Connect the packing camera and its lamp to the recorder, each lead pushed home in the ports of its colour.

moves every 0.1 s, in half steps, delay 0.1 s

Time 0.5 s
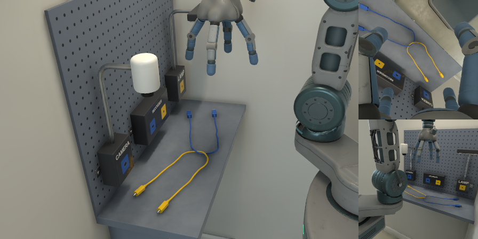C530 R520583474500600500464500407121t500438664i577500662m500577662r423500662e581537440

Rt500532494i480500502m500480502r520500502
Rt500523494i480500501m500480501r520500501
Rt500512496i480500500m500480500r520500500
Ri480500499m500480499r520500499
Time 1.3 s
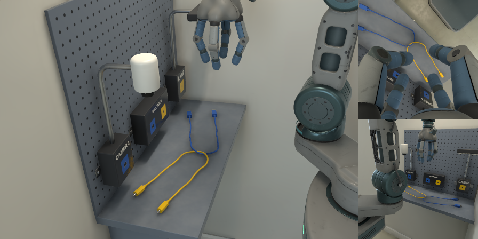C530 R520583474500600500464500407038t500476658i533500663m500533663r467500663e581537440

Ri482500493m500491496r518500493 B495500497
Ri482500493m500494497r518500493 B482500491
Ri483500492r517500492 B468500484
Ri484500491r516500491 B464501482
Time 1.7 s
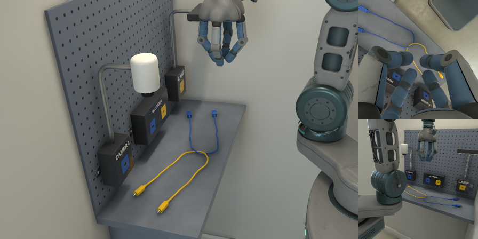C530 R525584474501600500463500407027t500476658i511500655m500521658r489500655e588537438

Ri484500490r516500490 B471500485
Ri484500490r516500490 B486500493
Ri484500490r516500490
hold
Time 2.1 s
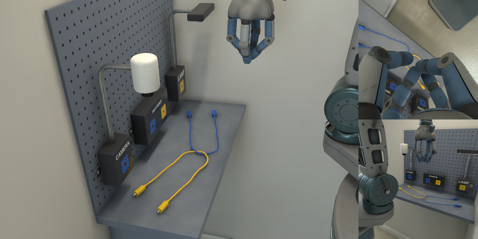C530 R538583473500600500459500409026t500476658i507500653m500520658r493500653e597537435

hold
hold
hold
hold
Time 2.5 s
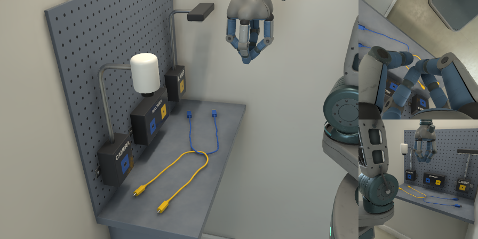C530 R538583473500600500459500409026t500476658i507500653m500520658r493500653e596537435

hold
hold
R500500500500502500500
R497504501500506500500
R493506500501512503500
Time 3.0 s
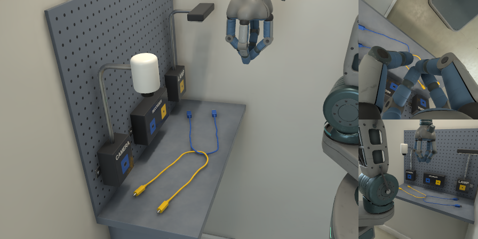C530 R538584473500600500458500409026t500476658i507500653m500520658r493500653e596537435

R487510501501520503500
R486514500501526503500e501500506
R483518503502532504500e503500509
R481520504503540507500e503500507
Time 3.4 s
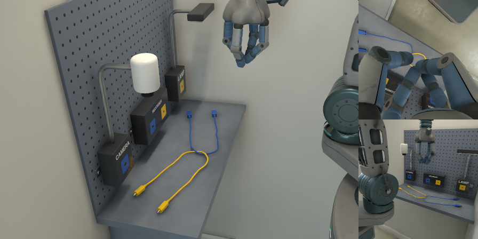C530 R535587473498600501442500419026t500476658i507500653m500520658r493500653e596537436

R477522501503546507500e501500506
R476526500503552507500e501498506
R476530503502558508500e501498506
R475532505502562508500e501500506
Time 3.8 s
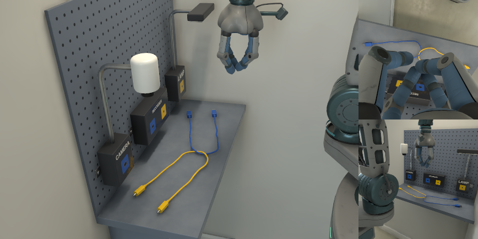C530 R529592474494600504416497446026t500476658i507500653m500520658r493500653e596537437

R475534505502566511500e500502507
R473536504502570511500e503500507
R475538505503574514500e501500506
R475538507503578517500e501500506
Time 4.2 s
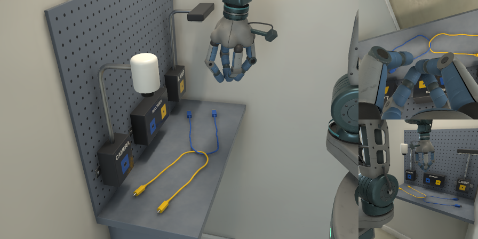C530 R524600475489599510401490494026t500476658i507500653m500520658r493500653e596537438

R478540507503580517500e501500506
R483538508502582518500e501500506
R482538509504582522500e501500503
R485536511505582525500e501500503
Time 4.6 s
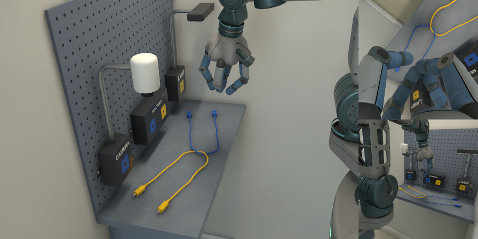C530 R519608477485597520416477550026t500476658i507500653m500520658r493500653e595537440

R488534511504582527500e501500503
R490532510503580531500e502500501
R492530512505578532500e502500501
R492526512505574535500
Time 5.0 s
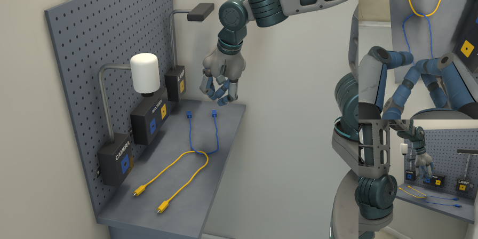C530 R517615480481592534464462585026t500476658i507500653m500520658r493500653e595537440

R495522514506570538500
R495518511503566541500
R496514509503562541500
R498510511502556543500
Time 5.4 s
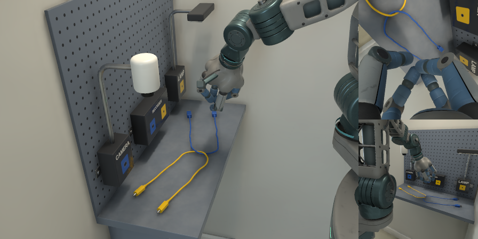C530 R516619483476585547520457588026t500476658i507500653m500520658r493500653e595537439

R496506509502552543500
R497502508502546543500
R497500505502540540500
R497498505500536539500
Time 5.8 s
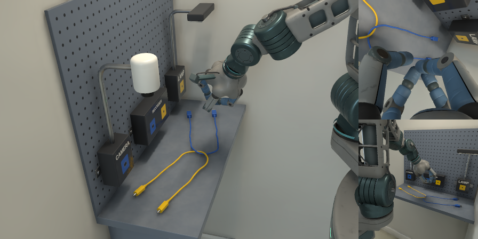C530 R515620485469575558560468574026t500476658i507500653m500520658r493500653e594537439

R498498503498532538500
R496496502498526535500
R497496501498522530500e501504496
R497494501499518526500
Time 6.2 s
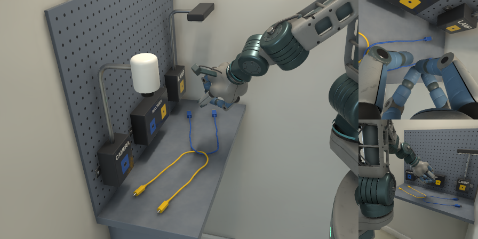C530 R514619486463567564579487559026t500476658i507500653m500520658r493500653e594537438

R496496499499514523500
R499494502499512519500
R500498500500508514500
R497498498
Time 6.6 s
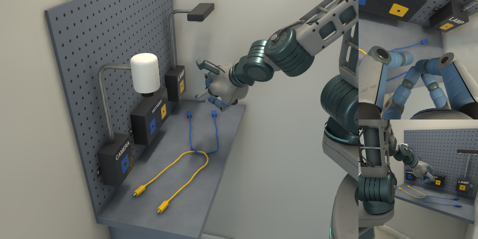C530 R513618486459562567585499552026t500476658i507500653m500520658r493500653e594538438

hold
R500500500500500500500
hold
hold
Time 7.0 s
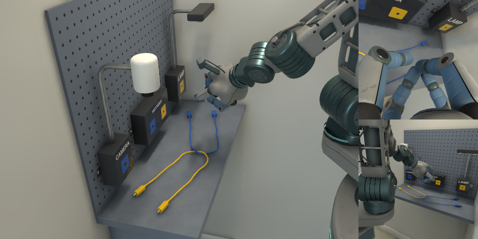C530 R513618486459562567585500552026t500476658i507500653m500520658r493500653e594538438

Ri489500494r511500494
Ri509500502r516500490
hold
Ri509500501r515500489
Ri510500501r515500488
Ri508500501r514500488
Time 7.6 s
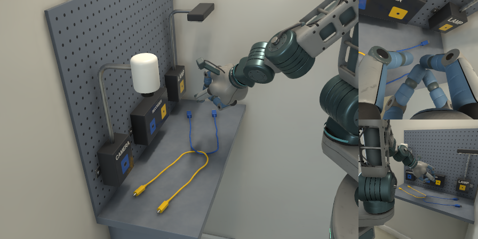C530 R513618486459562567585500552026t500476658i519500656m500520658r506500645e594538438

Ri506500501r512500488
Rr508500490
Rr505500493
Rr503500493
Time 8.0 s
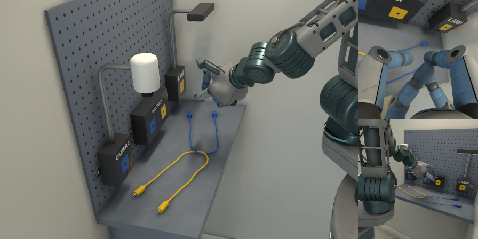C530 R513618486459562567585500552026t500476658i526500658m500520658r520500632e594538438

Rr502500494
Rr502500494
Rr502500494
Rr499500497
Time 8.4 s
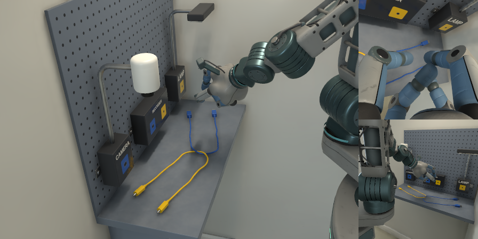C530 R513618486459562567585500552026t500476658i526500658m500520658r522500625e594538438

Rr501500494
Rr501500494
Rr502500493
Rr501500493
Rr501500494
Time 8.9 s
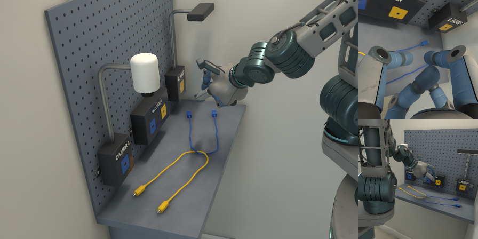C530 R513618486459562567585500552026t500476658i526500658m500520658r524500616e594538438

Rr500500494
Rr500500494
Rr500500494
Rr500500494
Rr500500494
Rr499500494
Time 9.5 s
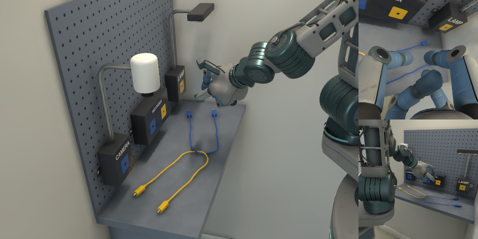C530 R513618486459562567585500552026t500476658i526500658m500520658r524500604e594538438

Rr499500494
Ri492500501
Ri483500493
Ri483500492r500500499
Ri483500492
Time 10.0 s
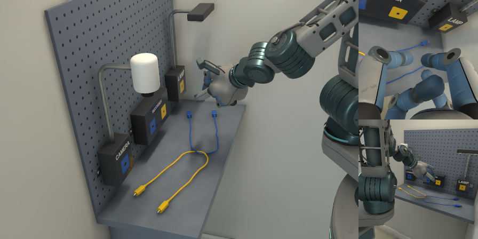C530 R513618486459562567585500552026t500476658i513500653m500520658r523500599e594538438

Ri484500490
Ri485500490
Ri486500489
Ri486500488
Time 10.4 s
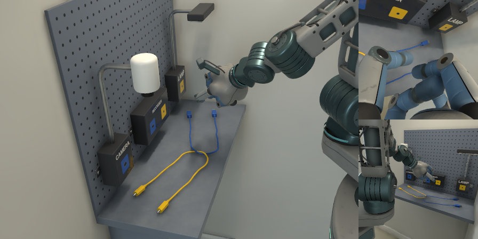C530 R513618486459562567585500552026t500476658i495500643m500520658r523500599e594538438

Ri489500489
Ri492500491
Ri495500493
Ri496500494
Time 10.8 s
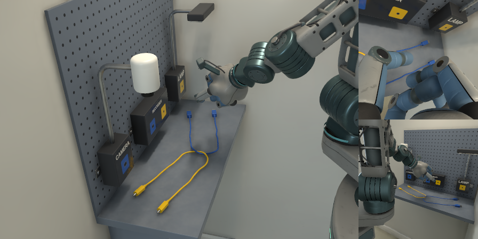C530 R513618486459562567585500552026t500476658i487500632m500520658r523500598e594538438

hold
R501500503
R499506509499506502500
R499514519497510501500
R497526532496518499500
R497536547494526498500
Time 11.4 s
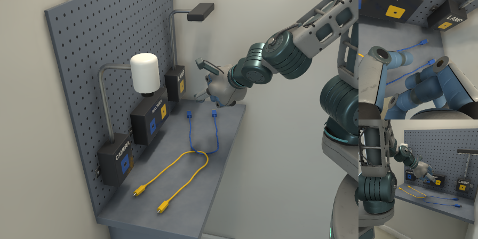C530 R513620489462562568588500548026t500476658i486500631m500520658r523500598e589538437

R490548556492530497500e419516505
R483554561492532497500e410524514
R476556566494532498500
R466558567494530498500
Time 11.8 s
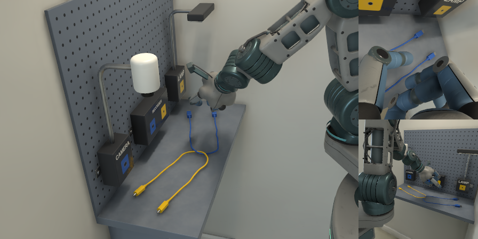C530 R511630501480567571596501527026t500476658i486500631m500520658r523500598e570542440

R463558562494528498500
R466554557496524499500
R473540542496518499500
R481524528497510501500
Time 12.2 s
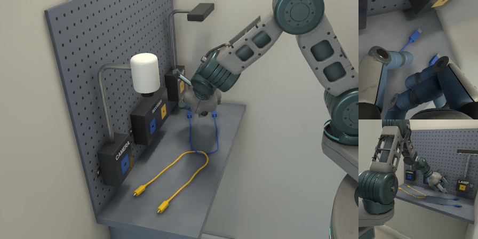C530 R505642514495570571600500507026t500476658i486500631m500520658r523500598e552551446

R489510512499504502500
hold
hold
hold
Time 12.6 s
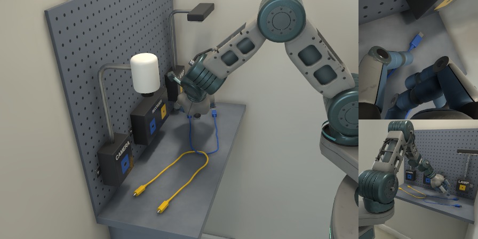C530 R503644516497571570600500504026t500476658i486500631m500520658r523500597e550553447

R500504514504500501500
R498510530507500500500
R499518548512500501500
R496524558514498500500
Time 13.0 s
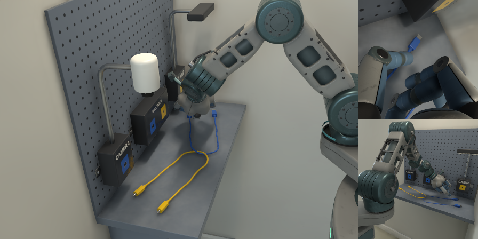C530 R503646521497568573600500504026t500476658i486500631m500520658r523500597e547556449

R490528554512498501500
R483532542
R482532526504498501500
R484532516
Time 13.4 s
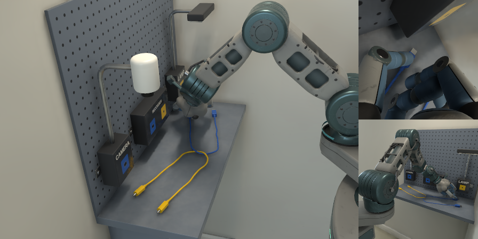C530 R500652531496564577600500505026t500476658i486500631m500520658r523500597e541563454

R491526506
R496520502
R498512499
R498508499i497500498
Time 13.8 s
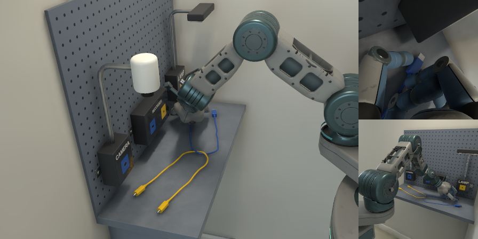C530 R499657533496563578600500505026t500476658i486500631m500520658r523500597e539566455

Ri495500496
Ri494500496m500499499
hold
Ri494500495
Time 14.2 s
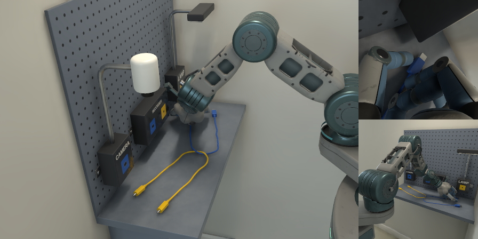C530 R499657533496562578600500505025t500476658i485500631m500520657r523500597e539566455

Ri494500494
Rt500499500i494500493
Rm500500501
R501504498i495500495m500501501
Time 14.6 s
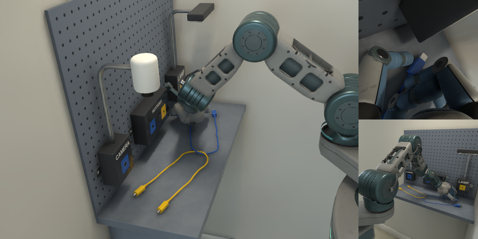C530 R499657533496563578600501505024t500476657i485500630m500519657r523500597e539566455

R501502498i498500498m500501502
Rm500502502
Ri499500499m500503502
Rm500504501
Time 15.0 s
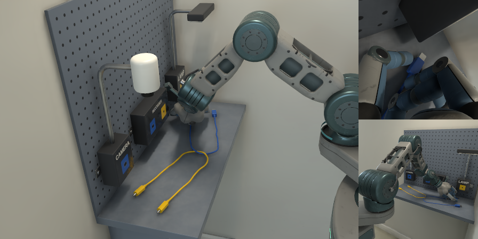C530 R499656533496563578600501505025t500475657i485500630m500519658r523500597e539566455

Rm500505501
Rt500507501m500503500
Rt500508500m500495500
Rt500509499m500495500
Rt500510498
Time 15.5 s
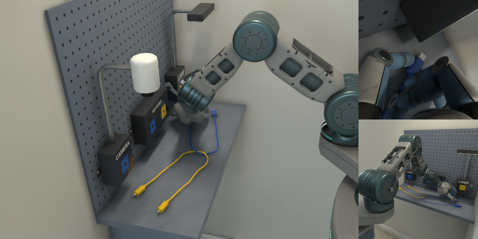C530 R499656533496563578600500505019t500481658i486500631m500519658r523500597e539566455

Rt500509499
Rt500509499i497500498
Rt500511497
R500504500i498500498
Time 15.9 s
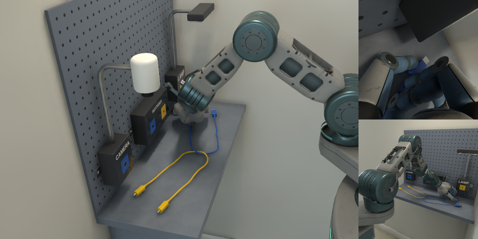C530 R499656532496562578600500505012t500487659i486500631m500518659r523500597e539566455

Rm500496499
hold
Rt500507497m500494498
hold
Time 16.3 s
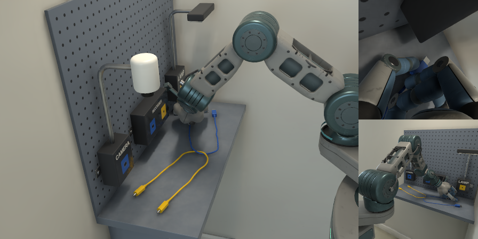C530 R498656532495562578600500505012t500490658i486500631m500520660r523500597e539566454

hold
R502500501
R504496501
R508486498t500506497
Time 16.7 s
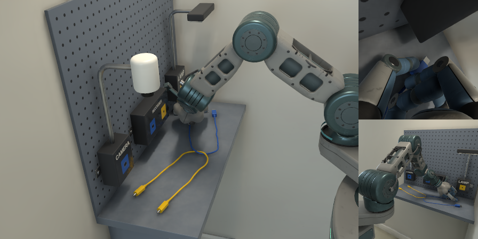C530 R498656532496563578600500505012t500490659i486500631m500521660r523500597e539566454

R512476496m500491496
R513474495
R512480496
hold
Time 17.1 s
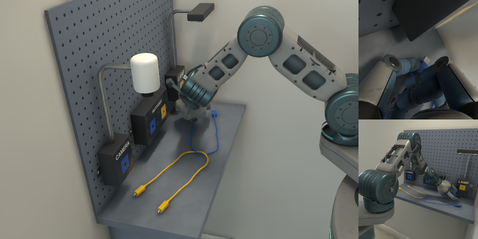C530 R501652532495563578600500505012t500491658i486500631m500521660r523500597e542562454

hold
R500500500
hold
R501498498
R499498487498496499500
